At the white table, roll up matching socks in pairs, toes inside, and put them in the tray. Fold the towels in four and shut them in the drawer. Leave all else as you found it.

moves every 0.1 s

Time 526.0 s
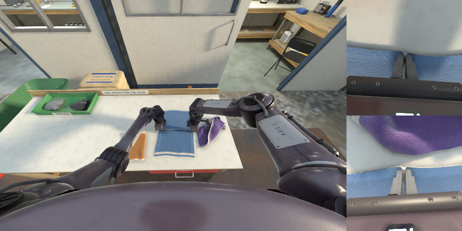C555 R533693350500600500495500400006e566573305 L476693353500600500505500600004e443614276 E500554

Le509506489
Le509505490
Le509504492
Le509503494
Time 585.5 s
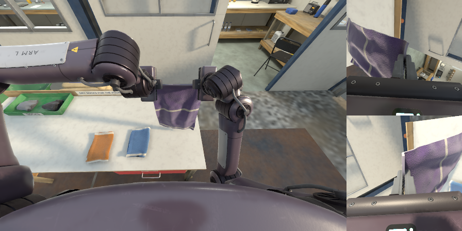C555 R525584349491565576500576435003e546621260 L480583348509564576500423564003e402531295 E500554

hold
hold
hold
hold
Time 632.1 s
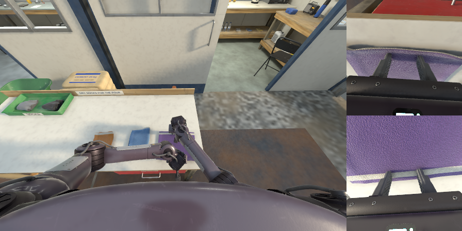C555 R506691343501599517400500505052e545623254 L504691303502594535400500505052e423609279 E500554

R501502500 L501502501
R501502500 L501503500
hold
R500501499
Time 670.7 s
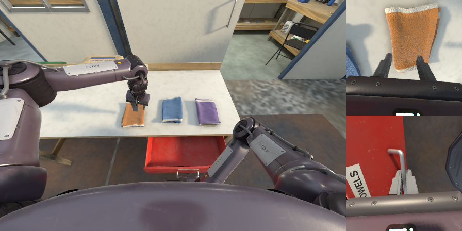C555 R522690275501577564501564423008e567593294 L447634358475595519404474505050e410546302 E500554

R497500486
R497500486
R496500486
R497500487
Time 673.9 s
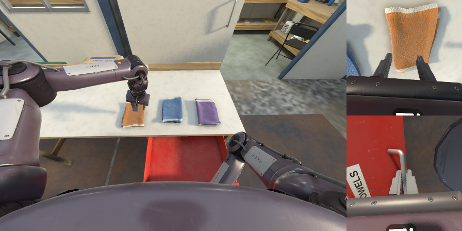C555 R522690255500577564501564423008e564605285 L447634358475595519404474505050e410546302 E500554

R497499486
R497499487
R497499488
R497499487
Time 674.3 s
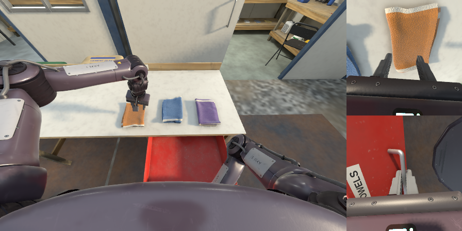C555 R522690253500577563501563423008e564606283 L447634358475595519404474505050e410546302 E500554

R497499486
R497499486
R497499487
R497498488
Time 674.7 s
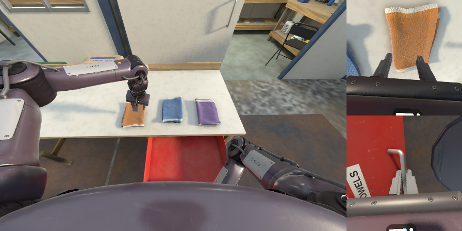C555 R522690250500577563501563423008e563608282 L447634358475595519404474505050e410546302 E500554

R497498488
R497498488
hold
hold
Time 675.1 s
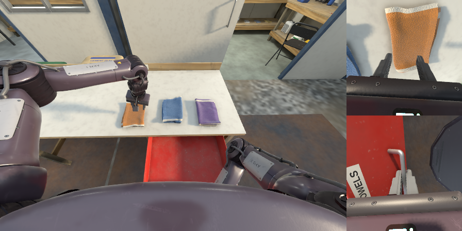C555 R522690248500577563501563423008e563609281 L447634358475595519404474505050e410546302 E500554

hold
R500500499500500500500
hold
hold
hold
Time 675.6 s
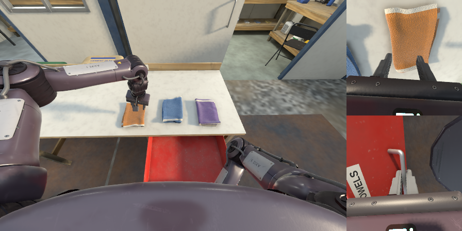C555 R522690249500577563501563423008e563608282 L447634358475595519404474505050e410546302 E500554

R500500500
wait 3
R500500500500500500514
R499499498
R497499495499500501500
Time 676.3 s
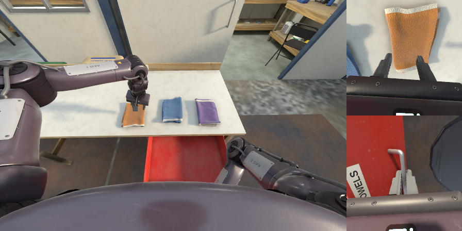C555 R522690249500577563501563423008e564609281 L447634359475595519404474505050e410546302 E500554

R497498494
hold
hold
R500500499
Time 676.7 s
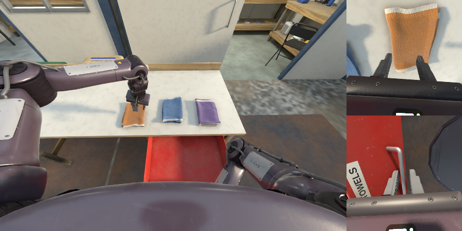C555 R521689247499578562501562422022e563609281 L447634359475595519404474505050e410546302 E500554

hold
hold
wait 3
R501498499499500500500e505499500
R501494499e508498501
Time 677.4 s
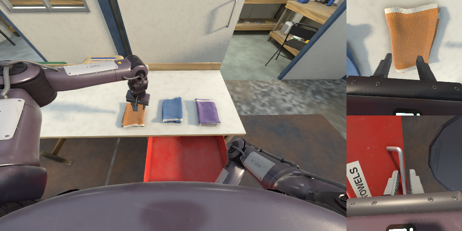C555 R521689247499579562501562421022e564609281 L447634358475595519404474505050e410546302 E500554

R501490498498500501500e510496502
R502487498497501500500e513495503
R500484498496501500500e516495502
R498481498497501500500e517496500
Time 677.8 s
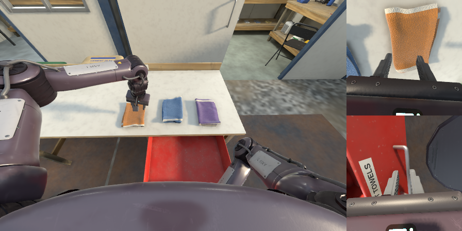C555 R521683247500582558500558418022e569607281 L447634358475595519404474505050e410546302 E500554

R495476498498500500500e516497498
R493476498
R494480498
R496486499500500500500
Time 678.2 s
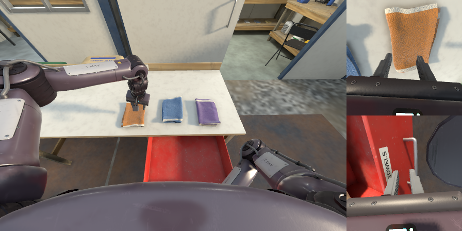C555 R519673246500583556500556417022e575607279 L447634358475595519404474505050e410546302 E500554

R498493499
hold
R500500499
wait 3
R500500499
R500500498
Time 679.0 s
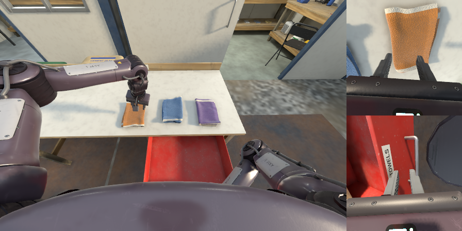C555 R518672246500583556500556417022e576607279 L447634358475595519404474505050e410546302 E500554

hold
hold
hold
R500498500 L500497499
R500491500e502490500 L500490499e502492501
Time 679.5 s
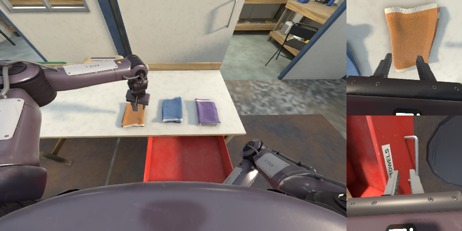C555 R518672246500583556500556417022e576608279 L447633358475595519404474505050e410546302 E500554

R500482499e502481500 L501482499e502483501
R500477498e502477500 L501476499e502478501
R500476499e503477501 L500475498e502478501
R500476499e503477501 L500476499e501479501
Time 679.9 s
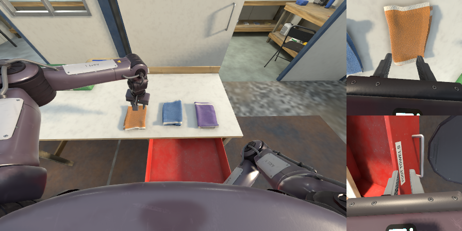C555 R518671246500583556500556417022e576609278 L447633359475595519404474505050e410546302 E500554

R500481500e500477502 L500481499e502481501
R500490500e498483502 L500489499e502487501
R500497499
hold
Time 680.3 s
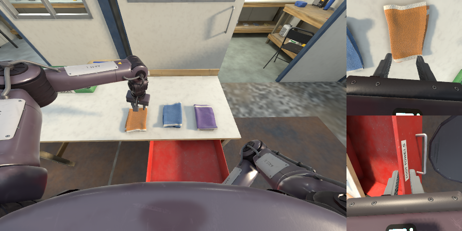C555 R518673246500583556500556417022e576608279 L447634359475595519404474505050e410546303 E500554

hold
hold
hold
R501499505499500500528
R501498513498500500500
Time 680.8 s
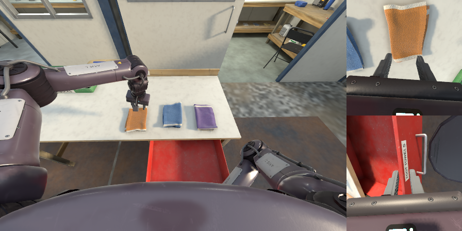C555 R518673247500583555500555417022e577607279 L447634359475595519404474505050e410546303 E500554

R500498524497500500500
R501498532496500500500
R501497537495500500500
R501496539494500500500
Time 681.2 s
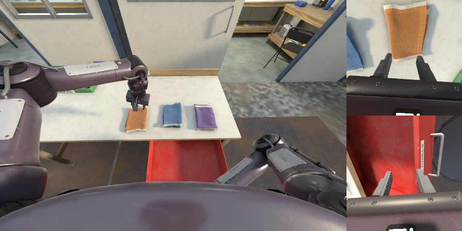C555 R519672260500587550500550413050e587599281 L447634358475595519404474505050e410546302 E500554

R500496540494500501500
R500496539494500502500
R502495537494498503500
R503493535494496506500
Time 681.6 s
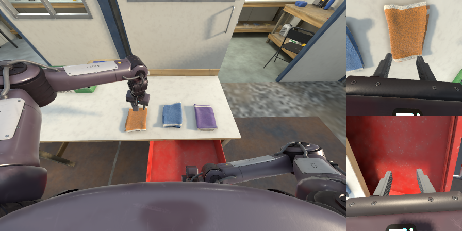C555 R519670278498591541500541409050e603595270 L447634358475595519404474505050e410546302 E500554

R504490534493495509500e523493472
R505489533492493510500
R505488533492493510500
R505488533492493511500
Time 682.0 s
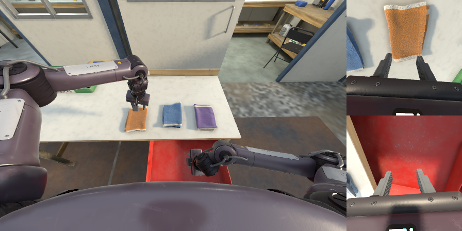C555 R521666293481594529504530405050e612590263 L447634358475595519404474505050e410546302 E500554

R504488532492492511500
R503487530493491510500
R501488528496490507500
R499490527500489503500
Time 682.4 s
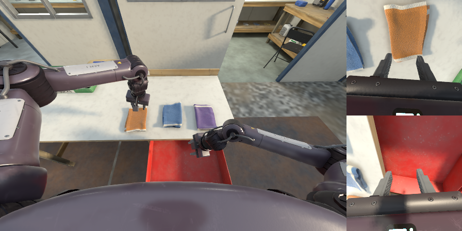C555 R523661307465592516513522403050e614583265 L447634358475595519404474505050e410546302 E500554

R496491526504488500500
R495492526506487498500
R495492525507486497500
R495492525508486497500
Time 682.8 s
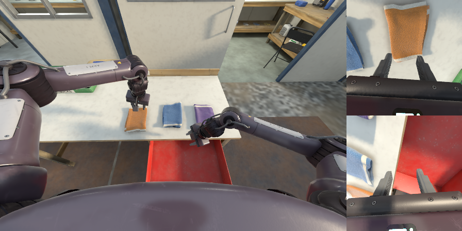C555 R521657319464592516533529410050e611583271 L447634358475595519404474505050e410546302 E500554

R495493525508486497500
R495493525507486498500
R495492525507486498500
R495492525508486497500
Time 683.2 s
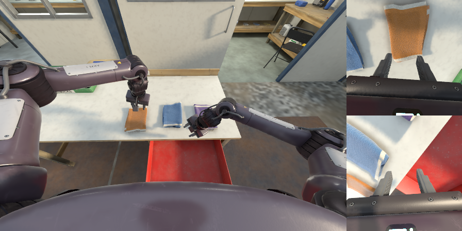C555 R520654330463591518552536423050e607582277 L447634358475595519404474505050e410546302 E500554

R494493524508486497500
R495495524507487497500
R495497524507487496500
R495499524507486496500e486493517
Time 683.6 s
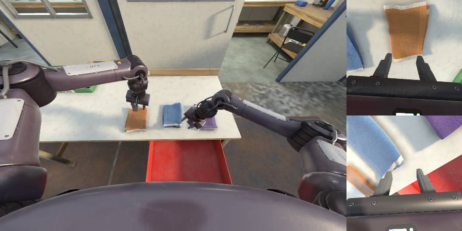C555 R517652342464591520569541440050e602581283 L447634358475595519404474505050e410546302 E500554

R495500524507486496500
R496500524507486496500
R495501523507486496500
R495501523507486496500
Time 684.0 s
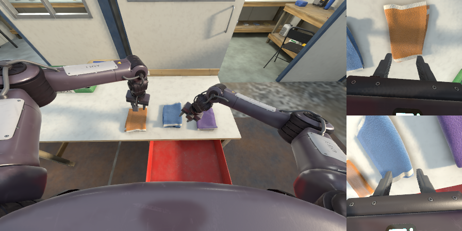C555 R515653353465591522583541461050e596578290 L447634358475595519404474505050e410546302 E500554

R495501523506486496500
R495501523506487495500
R496501522507487495500
R496500520506488496500
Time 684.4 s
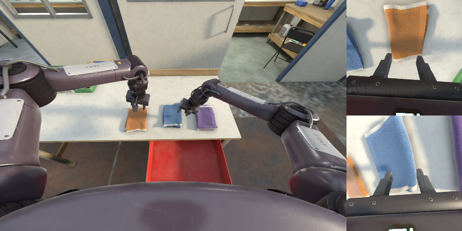C555 R513654363466591523591538484050e589576295 L447634358475595519404474505050e410546302 E500554

R497501515504491497500
R498500510503494499500
R500500504502497500500
hold
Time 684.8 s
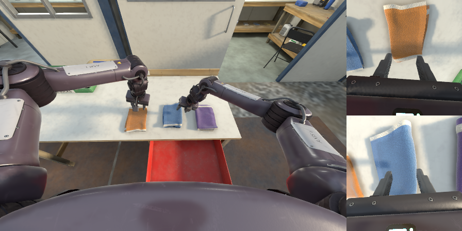C555 R512654368466591524593536495050e585575298 L447634358475595519404474505050e410546302 E500554

hold
R500499498
hold
hold
R500505500501500497500
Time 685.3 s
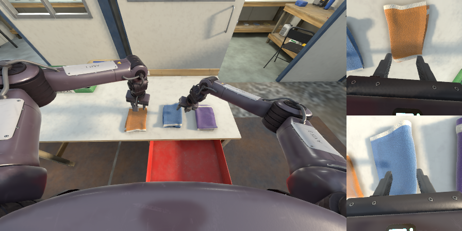C555 R512654368466591524593536495050e585575298 L447634358475595519404474505050e410546302 E500554

R501511500501500495500
R500517501501500494500
R500520501501500493500
R501518500501500495500
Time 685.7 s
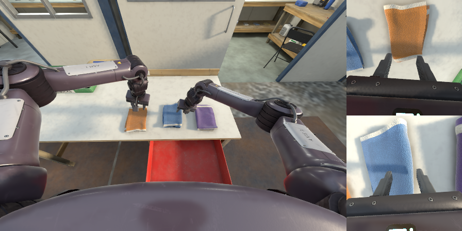C555 R512662369475593525596527495050e580576299 L447634358475595519404474505050e410546302 E500554

R501514499
R501512498
R501511499
R500509499
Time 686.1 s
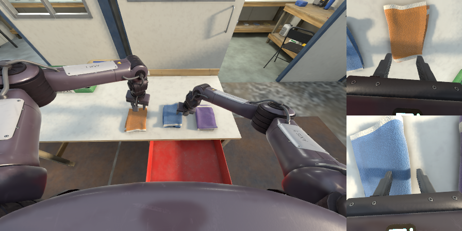C555 R513668369476594526596526495050e578579299 L447634358475595519404474505050e410546302 E500554

R500506499
R500503499
hold
R500499498
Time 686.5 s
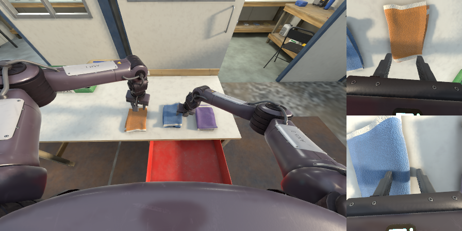C555 R513670369476594526596526495050e577579299 L447634358475595519404474505050e410546302 E500554

hold
R500499499500500500486
R499499499500500501500
R498499499500500503500
R498499498500501505500
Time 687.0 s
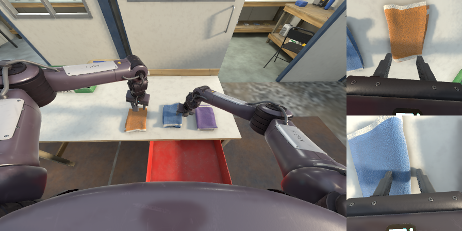C555 R512670370474593526596528495050e578580299 L447634358475595519404474505050e410546302 E500554

R498498498500501505500
R499498499
hold
hold
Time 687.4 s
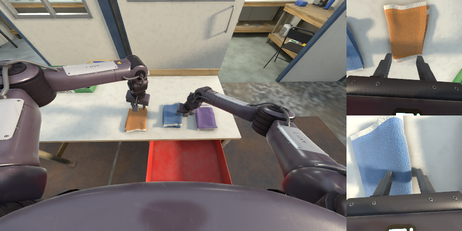C555 R511669370470592526595532495046e579580298 L447634358475595519404474505050e410546302 E500554

hold
hold
hold
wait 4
R500499498500499503490
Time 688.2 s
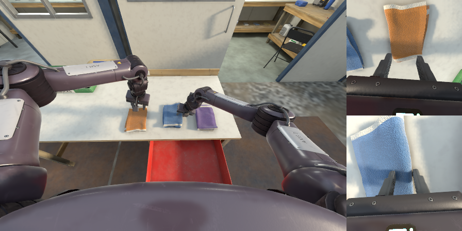C555 R512669369470592526595532495036e579580298 L447634358475595519404474505050e410546302 E500554

R499499499501499506500
R498500499501500507500
R498499499501500506500
R499498499500500504500
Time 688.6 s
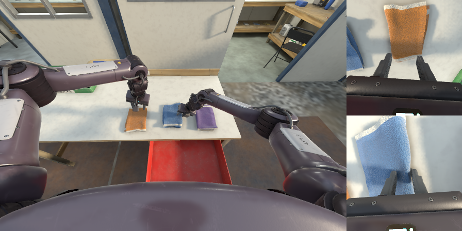C555 R511670370462589526591540496026e582582296 L447634358475595519404474505050e410546302 E500554

hold
hold
hold
hold
hold
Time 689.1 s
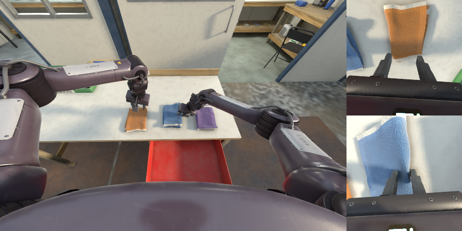C555 R511669369461588526591542495026e582582296 L447634358475595519404474505050e410546302 E500554

R499500499501500503490
R499500499501500506490
R499499499501499507490
R499499499500499507500
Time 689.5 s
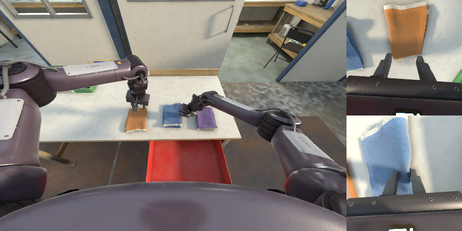C555 R510669370453584527587549497019e584583294 L447634358475595519404474505050e410546302 E500554

R499499499500500505500
R500499498500500502503
hold
hold
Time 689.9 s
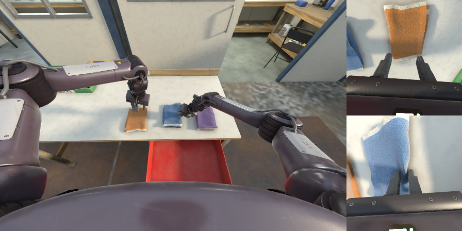C555 R510669369451583526585552496019e585584293 L447634358475595519404474505050e410546302 E500554

R500500499
hold
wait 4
R499498499
hold
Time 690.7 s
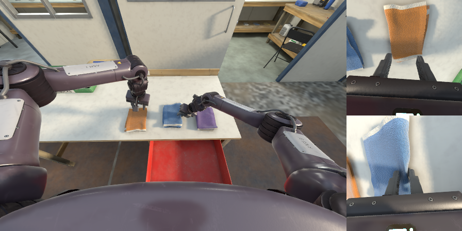C555 R510669370451583526585552496019e585584293 L447634358475595519404474505050e410546302 E500554

R499499499
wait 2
R500499499500500500490
R500499499500500500490
R500499499501500500490
hold
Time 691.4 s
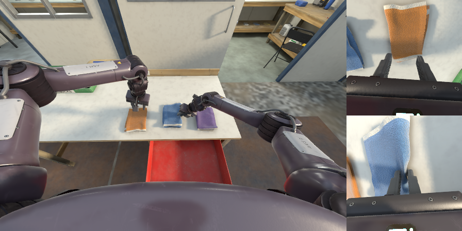C555 R509669370451583527585552497010e585584293 L447634358475595519404474505050e410546302 E500554

R501500498500500500495
R501500498500500500495
R501500499500500500495
hold
